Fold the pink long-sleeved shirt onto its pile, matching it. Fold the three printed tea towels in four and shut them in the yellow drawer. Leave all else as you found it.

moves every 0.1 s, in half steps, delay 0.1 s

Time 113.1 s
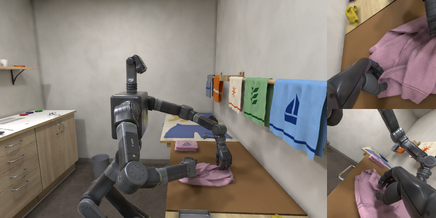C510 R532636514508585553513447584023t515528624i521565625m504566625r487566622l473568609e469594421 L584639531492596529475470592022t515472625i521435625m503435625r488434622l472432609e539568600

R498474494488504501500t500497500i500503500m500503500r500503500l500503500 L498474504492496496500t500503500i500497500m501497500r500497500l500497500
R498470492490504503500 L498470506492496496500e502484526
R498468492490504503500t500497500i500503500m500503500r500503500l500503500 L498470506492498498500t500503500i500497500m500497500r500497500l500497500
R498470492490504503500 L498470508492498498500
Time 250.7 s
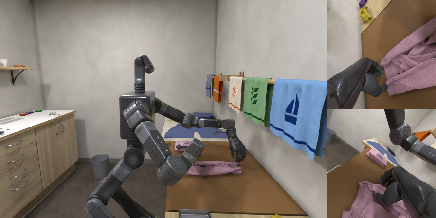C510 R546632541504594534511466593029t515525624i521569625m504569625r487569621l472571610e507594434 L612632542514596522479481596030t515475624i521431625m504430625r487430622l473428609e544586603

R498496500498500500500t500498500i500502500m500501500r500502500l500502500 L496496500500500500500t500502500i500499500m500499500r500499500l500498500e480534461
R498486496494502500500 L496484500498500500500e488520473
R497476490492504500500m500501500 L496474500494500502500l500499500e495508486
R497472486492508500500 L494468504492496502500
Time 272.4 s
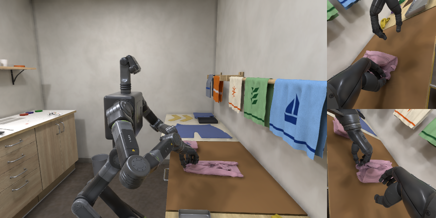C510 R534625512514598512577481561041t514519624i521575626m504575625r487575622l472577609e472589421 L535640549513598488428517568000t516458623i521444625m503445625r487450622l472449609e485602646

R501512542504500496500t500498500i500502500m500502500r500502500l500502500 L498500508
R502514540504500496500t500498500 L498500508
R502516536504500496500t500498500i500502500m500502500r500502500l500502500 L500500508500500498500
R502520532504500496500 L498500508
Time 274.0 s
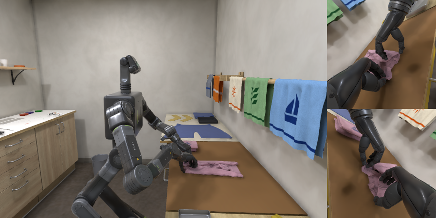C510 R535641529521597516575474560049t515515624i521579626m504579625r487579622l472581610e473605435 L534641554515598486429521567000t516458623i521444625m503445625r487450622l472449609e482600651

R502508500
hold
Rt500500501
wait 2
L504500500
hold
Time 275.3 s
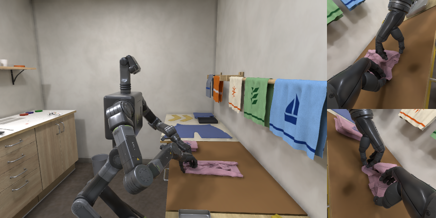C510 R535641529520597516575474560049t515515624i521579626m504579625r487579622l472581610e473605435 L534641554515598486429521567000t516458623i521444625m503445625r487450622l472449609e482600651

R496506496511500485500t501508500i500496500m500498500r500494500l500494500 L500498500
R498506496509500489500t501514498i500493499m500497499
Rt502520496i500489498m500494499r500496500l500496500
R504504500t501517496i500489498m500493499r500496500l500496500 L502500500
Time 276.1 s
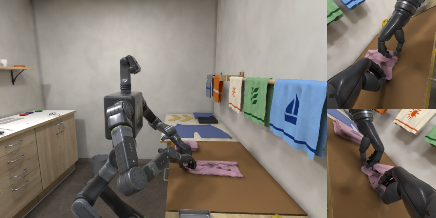C510 R535641528528594522573465558012t516539620i521563623m504569624r487568622l472570610e467606434 L534641554515598486429521567000t516458623i521444625m503445625r487450622l472449609e482600651

R502502500t500499501m500497500r500496500l500496500
R502502500t500504500i500496500m500496500r500496500l500496500
R502502500498500502500t500502500
R502502502t500507498i500495499m500496499r500497500l500497500
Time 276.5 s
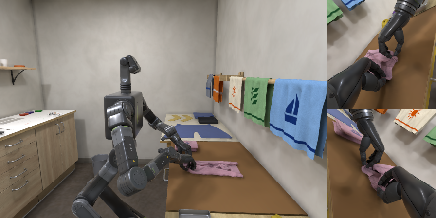C510 R535642528528594522573465558007t516540621i521560624m504564624r487563622l472565610e467606434 L534641554515598486429521567000t516458623i521444625m503445625r487450622l472449609e482600651

Rm500496499r500497500l500497500
Rt500507498i500495499m500496499r500497500
R500502500498500502500t500507498l500498500
Ri499495498m500496499r500498500l500498500
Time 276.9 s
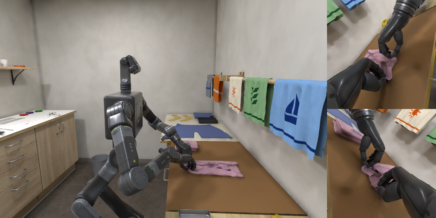C510 R536642529527594521573466559001t516543621i521557624m504561624r487559622l472561610e468606434 L534641554515598486429521567000t516458623i521444625m503445625r487450622l472449609e482600651

R502502500498500502500t500508497i499494498r500498500l500498500
R502502500m501495499
R502502500498500502500t501508497
Ri500494498r500499500l500499500
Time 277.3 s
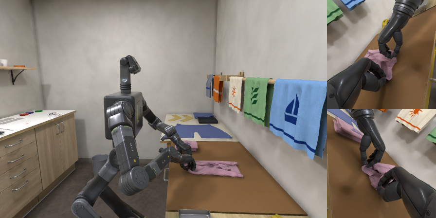C510 R536643529526594520574467559000t516543621i520557624m504560624r487557622l472559610e469606435 L534641554515598486429521567000t516458623i521444625m503445625r487450622l472449609e482600651

R500502500498500502500t501509497
R500504500i500493498r500499499
Rt501509496m500495499l501499500
R500502500500500502500t501510496r500498500
R500502500i499493498l500498500
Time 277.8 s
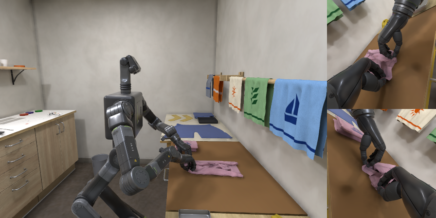C510 R536643529525595519574468559000t516544621i521556624m505560624r487556621l472558610e469606435 L534641554515598486429521567000t516458623i521444625m503445625r487450622l472449609e482600651

Rm500495498
Ri500493498
Rt501510496i500492497m500494498
hold
Rt501510496r500499500
hold
R498496498t501510496l500499500
R498490498
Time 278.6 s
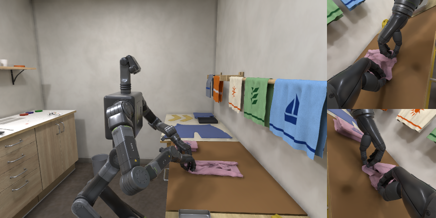C510 R536643529525595520574469559000t516545621i521555624m504559625r487554622l472556610e470606435 L534641554515598486429521567000t516458623i521444625m503445625r487450622l472449609e482600651

R498486494 L500500500
R498484492
R495486490r500499500
R495492490498500502500
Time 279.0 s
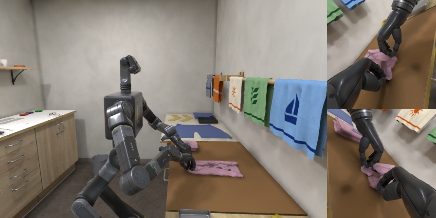C510 R535640528524595519574469559000t516546621i521554624m504558625r487554622l472555610e470605434 L534641554515598486429521567000t516458623i521444625m503445625r487450622l472449609e482600651

R495498488496500504500t501509496 L498500502
R495500486496500506500
R495500484496500506500
R497500486496500504500
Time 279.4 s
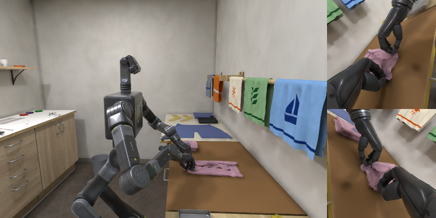C510 R534640525522596518575472560000t516546621i521555624m504558625r487553622l472555610e470604432 L534641555515598486429520567000t516458623i521444625m503445625r487450622l472449609e481600652

R497500490
hold
hold
hold
hold
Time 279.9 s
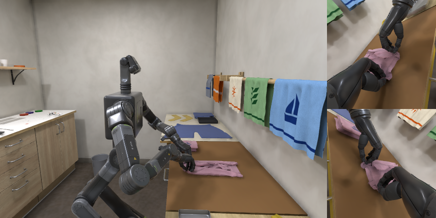C510 R534640524521597516575474560000t516546621i521555624m504558625r487553622l472555610e470602431 L534641555515598486429521567000t516458623i521444625m503445625r487450622l472449609e481600652

hold
hold
R500500498
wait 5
Lt500493498i499506498m501503499r500498500l500498500
Lt499501500i500501499m501499499r500494500l500495500
Lt499507501i500496500m500496500r500490500l500492500
Lt499508501m500495500l500494500
Lt499508501l500494500
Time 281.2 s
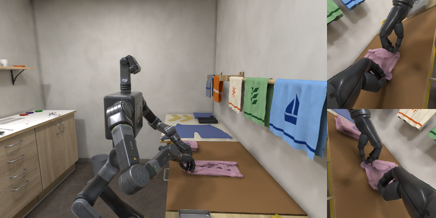C510 R534640523521597516575474560000t516546621i521554624m504558625r487553622l472555610e470602431 L534641555515598486429521567005t515462624i521443625m504442625r487443622l472442609e481600652

Lt500504500i500498500r500497500l500495500
L500498500t500503500i500497500m500497500r500497500l500495500
Lm500498500
Ll500498500
Lt500503500i500497500m500498500r500497500l500497500
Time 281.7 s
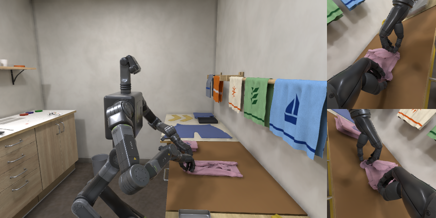C510 R534640523521597516575474560000t516546621i521554624m504558625r487553622l472555610e470602431 L534641555515598486429520567016t515469624i521438625m504438625r487437622l472435609e481600652

L500496500498500498500i500497500m500497500l500497500
L500494500496500496500
L500492500496500496500t500504500i500497500m500496500r500496500l500497500
L502492500496500496500t500503500r500497500
L502488498498500496500t500505500i500495500m500495500r500495500l500495500
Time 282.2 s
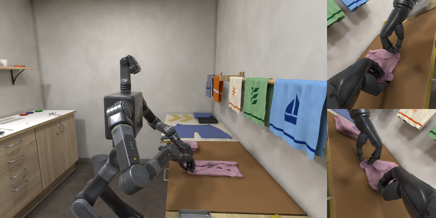C510 R534640523521597516575474560000t516546621i521554624m504558625r487553622l472555610e470602431 L534640555517597484429523567022t515472624i521435625m504434625r487434622l472432609e480600652

L502488498498500496500t500502500i500498500m500498500r500498500l500497500
L502484498496500496500t500505500i500495500m500495500r500495500l500495500
L502484500496500496500t500502500i500498500m500498500r500498500l500498500
L502482500496500496500t500506500i500494500m500495500r500495500l500495500
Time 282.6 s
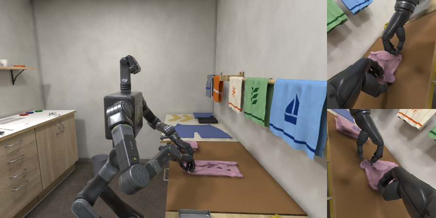C510 R534640523521597516575474560000t516546621i521554624m504558625r487553622l472555610e470602431 L535638554519597482430526566031t515476624i521430625m504430625r487430622l472427609e480599653

L504480498496500496500t500502500i500498500m500498500r500498500l500498500
L504478498496500496500t501506500i500494500m500494500r500494500l500494500
L504478498498500496500m500496500
hold
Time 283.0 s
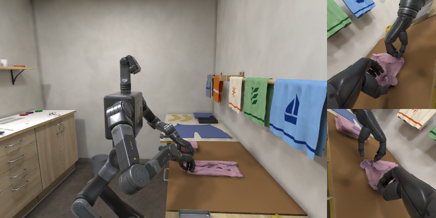C510 R534640523521597516575474560000t516546621i521554624m504558625r487553622l472555610e470602431 L535634554522595479431530566040t515480624i521426625m504425625r487425622l472423609e479599654

L502494500
L500498500
hold
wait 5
L500504498498502498500i500501500r500501500
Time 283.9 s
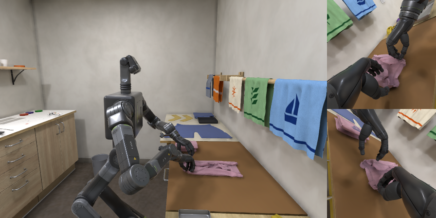C510 R534640523521597516575474560000t516546621i521554624m504558625r487553622l472555610e470602431 L535633554523595479431531566047t515484624i521422625m504422625r487422622l472420609e480598654

L502510498496504498500t500499500i499500500l500501500
L504516500496506496500i500501500m500501500
L504518500496506496500m500501500r500501500l500502500
L504520500496506496500t500495500i500503500l500501500
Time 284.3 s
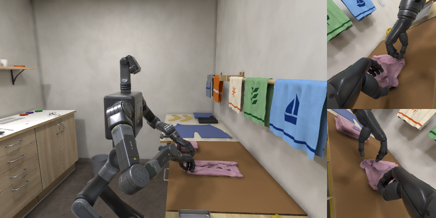C510 R534640523521597516575474560000t516546621i521554624m504558625r487553622l472555610e470602431 L536635554524594476433533567045t515483624i521423625m504423625r487422622l472420609e479598654

L504522500496504496500t499500500i500501500
L504522500
L502520498t500502500
L502516498
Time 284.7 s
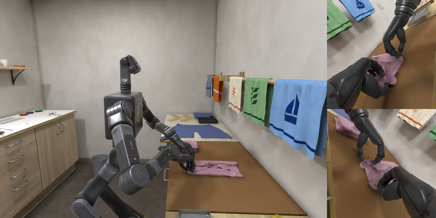C510 R534640523521597516575474560000t516546621i521554624m504558625r487553622l472555610e470602431 L537639554525593474436536567044t515482624i521424625m504423625r487423622l472421609e477599655

L502514498e504500498
Le506496500
hold
L502508500
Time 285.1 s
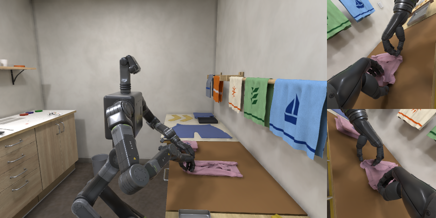C510 R533640523521596516575474560000t516546621i521554624m504558625r487553622l472555610e470602431 L536640553525593474436536568043t515482624i521424625m504423625r487423622l472421609e478599654

hold
L502508500500500500500t500501501
hold
Lt500502501
Lt500499500i500501500m500501500r500505500l500504500
L504510498500500500500t500493499i500504499m500503499r500506500l500506500
Lt501487498i500507499m500504499
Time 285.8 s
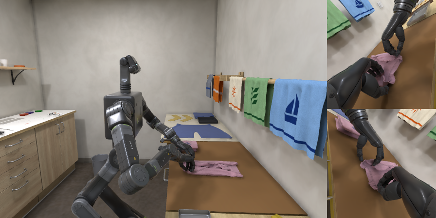C510 R533640523521596516575474560000t516546621i521554624m504558625r487553622l472555610e470602431 L536640553524593474436536568042t515481624i521424625m504424625r487425622l472423609e478599654

L504508498500500500500t501482496i500510498m500505499r500503500l500503500
L502504498t501487497i500508499m500505499r500503500l500503500
L500502498500500500500t501488497i500508499m500506499r500504500l500504500
Li500506499m500505499r500505500l500505500
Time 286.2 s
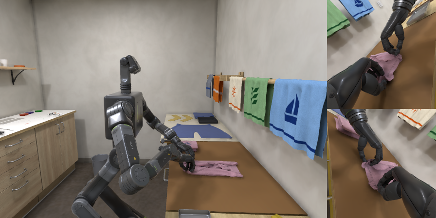C510 R534640523521597516575474560000t516546621i521554624m504558625r487553622l472555610e470602431 L537642553524594474436535568016t516463621i521435624m504430624r487430622l472428609e478599654

L500500500t500494499i500505499m500505500r500504500l500504500
L502500500t500496499i500504499m500505500r500505500l500504500
L502500500502500502500t500496499i500503500l500503500
Lt500496499i500504500m500504500r500504500l501504500
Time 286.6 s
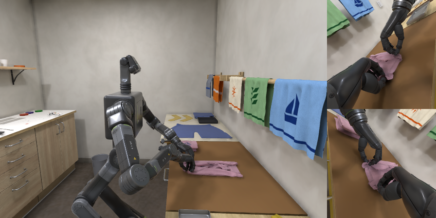C510 R534640523521597516575474560000t516546621i521554624m504558625r487553622l472555610e470602431 L537642553524594474436535568004t517457620i521441623m504435624r487436622l472434609e478599654

L500502500t500496499m500504500
Lt500495499i499505499r500503500l500503500
L500502498502500502500t500494498i499505499m500504499r500503500l500503500
Li499506499l500503500
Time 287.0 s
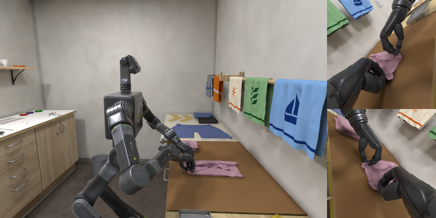C510 R534640523521597516575474560000t516546621i521554624m504558625r487553622l472555610e470602431 L537642553523594475435534568001t516456620i521441624m504438624r487440622l472438609e478599653

L502502500t501493498m500504499r500502499
L502502500502500502500i500507498r500502499l500502500
Lt501492497m500504499r500502500l500502500
L500502500502500502500t501492497i500508497r500502500
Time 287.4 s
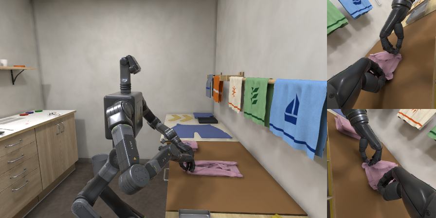C510 R534640523521597516575474560000t516546621i521554624m504558625r487553622l472555610e470602431 L537643553522595476435533569000t516456621i521442624m504440624r487442621l472441609e479599653

L500504500502500502500
Lm501504499l500501500
Lt501491497r500501500
hold
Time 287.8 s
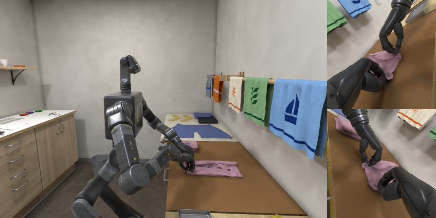C510 R534640523521597516575474560000t516546621i521554624m504558625r487553622l472555610e470602431 L537643553522595477435532569000t516455621i521441624m504440624r487444622l472443609e480599653

Lr500501500
Li500509497m500505499l500501500
Lr500501500
hold
Lt501491496r500502500
hold
R502498500 L500502500i499510497
R504492500 L500496500
R504486502 L502488500
R506476502 L504478500t501490496m500505499l500501500
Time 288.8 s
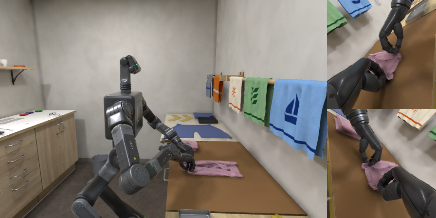C510 R534640523521597516575474560000t516546621i521554624m504558625r487553622l472555610e470602431 L537642553522595477435531569000t516456621i521442625m504441625r487446622l472444609e480599653

R510470501 L508468498
R514464501 L510460497t501489496r500501500
R516462501 L512458497i499510496m500504498l500501500
R520458501 L514456497
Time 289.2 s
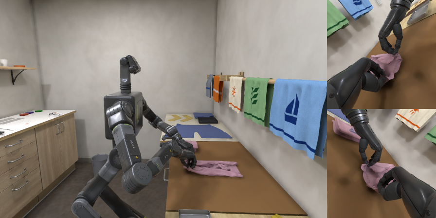C510 R536634524521597516575474560000t516546621i521555624m504558625r487553622l472555610e472601431 L539636553522595478435531569000t516456622i521442625m504443625r487446622l472444609e482597653

R522460499 L516456499t501488495i499511496r500501500
R526460498 L520456499
R526462500 L524456499
R528462500e534480502 L526456498
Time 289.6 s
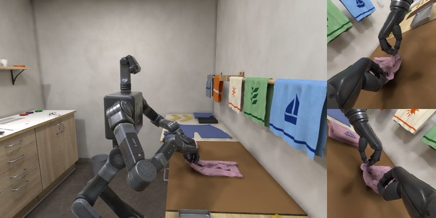C510 R540627524521597516575474560000t516546621i521554624m504558625r487553622l472555610e477598431 L542628552521595478435531569000t516456622i521442625m504444624r487447622l472445609e486594653

R530462500 L528458498
R530464498 L530462498
R532466498498500502500 L532462498500498502500
R532468498 L532464498502498502500
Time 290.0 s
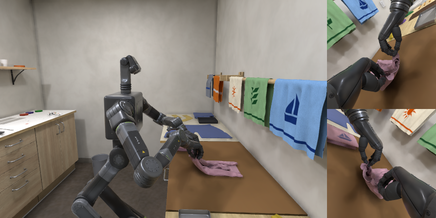C510 R546620524520597516575474560000t516546621i521554624m504558625r487553622l472555610e483595431 L547621552521595477435531569000t516456622i521442625m504444624r487448622l472445609e492591653

R534468500496500504500 L532464498504498504500
R534470500496500504500 L534468498506496506500
R536470500496500504500 L536468498506496506500
R536472498496500504500 L538470498504496504500
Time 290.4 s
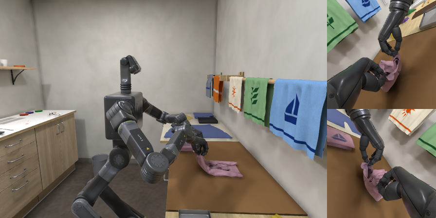C510 R552615524518597514576478561000t516546621i521554624m504558625r487553622l472555610e490591433 L554615552519596481432527569000t516456622i521442625m504444624r487448622l472445609e498588650

R538472498496500504500 L538470498504496504500
R534476498 L536476498504496504500
R530480498498500502500 L532478498504498504500
R524484501498500502500 L526482498504498502500
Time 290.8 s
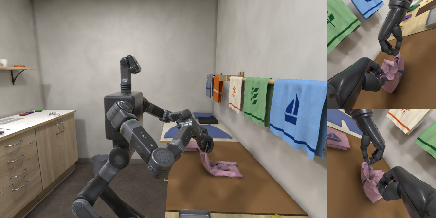C510 R559610523515598512577481561000t516546621i521554624m504558625r487553622l472555610e496588436 L561610552516597484430523568000t516456622i521442625m504444624r487448622l472445609e504585647

R518488501 L518486499502498502500
R510492499 L508492500
L502494500
hold
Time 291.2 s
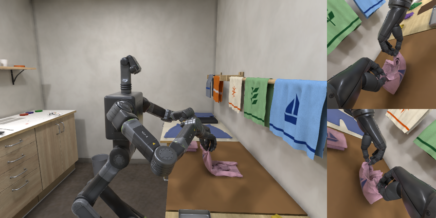C510 R563608523514598511577482561000t516546621i521554624m504558625r487553622l472555610e499586437 L564608551515598485429521567000t516456622i521442625m504444624r487448622l472445609e507584645

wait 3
R496498500
hold
L496498500
hold
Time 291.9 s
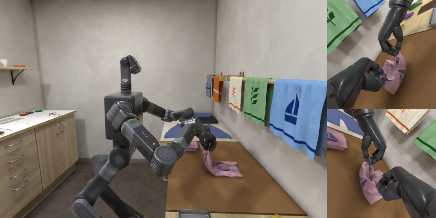C510 R563608523514598511577482561000t516546621i521555624m504558625r487553622l472555610e499586437 L564608552515598485429521567000t516456622i521442625m504444624r487448622l472445609e507583645

hold
hold
B504500500
B515500500
B530499500
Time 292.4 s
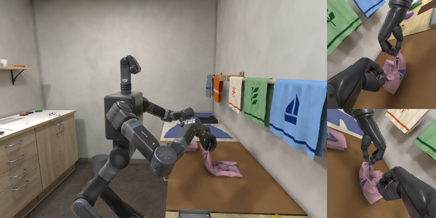C510 R563608523514598511577482561000t516546621i521555624m504558625r487553622l472555610e499586437 L565608552516598485429521567000t516456622i521442625m504444624r487448622l472445609e507584645

R508502500500500502500 B541499501
B545499501
B541499501
R494496500 B529499500
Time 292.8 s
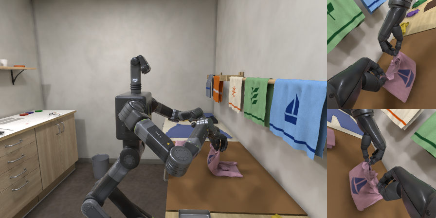C510 R581609522513598511577483561000t516546621i521555624m504558625r487553622l472555610e514586437 L582609550515598485429521567000t516456622i521442625m504444624r487448622l472445609e522584644

hold
hold
hold
hold
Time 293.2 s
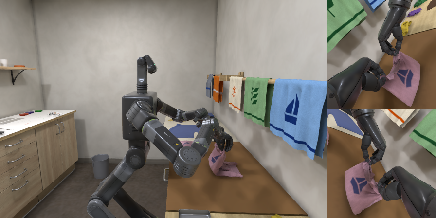C510 R584608522514598511577482562000t516546621i521554624m504558625r487553622l472555610e521586435 L586608550516598485429522567000t516456622i521442625m504444624r487448622l472445609e529583643

hold
hold
hold
hold
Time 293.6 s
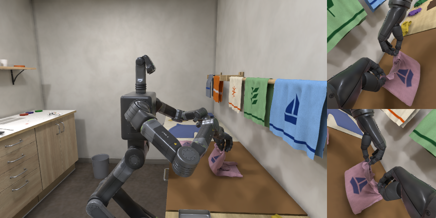C510 R585609522513598511577483561000t516546621i521555624m504558625r487553622l472555610e521586436 L587609550515598485429521567000t516456622i521442625m504444624r487448622l472445609e529584643

hold
hold
hold
hold
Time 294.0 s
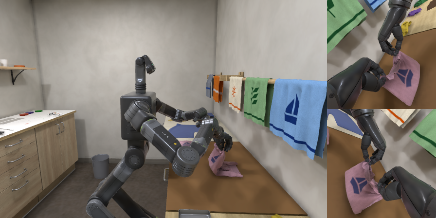C510 R585608522514598511577482561000t516546621i521555624m504558625r487553622l472555610e521586436 L586608550515598485429521567000t516456622i521442625m504444624r487448622l472445609e529583643

R506500500 L506500500
R514502497498500502500 L514502501502500502500
R524506495 L526506500504498504500
R532510494496502504500 L534510500504498506500
